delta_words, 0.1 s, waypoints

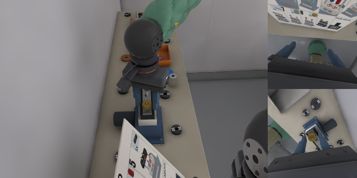R 1 477 460, 0 100 0, -92 0 39, 42. L 135 400 117, 0 100 0, 17 0 99, 110. Camera 633, -5 67 74, 100 8 0

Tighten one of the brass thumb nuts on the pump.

R near 1 tipaway 0 close 1 L right 0 tipaway 0
